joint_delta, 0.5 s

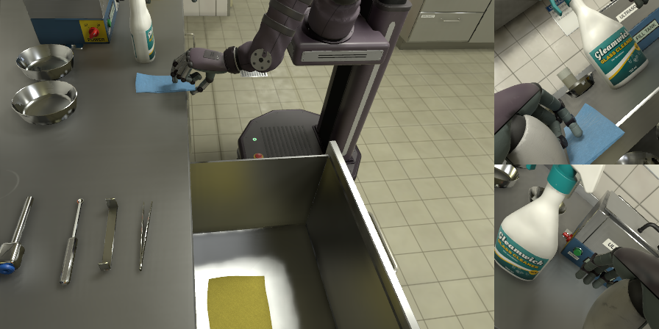R joints -84 53 -52 104 -1 24 45, 555 105 1001, 0 0 -100, 100 0 0, 114, tips 15 -24 137, 21 109 141, 4 109 141, -13 110 136, -28 111 118. L joints 41 22 -7 119 105 51 -159, 528 383 886, 53 -13 -84, -82 20 -54, 23, tips 15 -14 139, 15 -69 140, 6 -35 80, -9 -32 70, -22 -32 63. Torso joints 513. Camera 512 1206 1444, -14 -67 -73, -99 14 7

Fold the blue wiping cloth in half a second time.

L510499498511506528482491t500493500i500507501m501500500r500500499l500500499
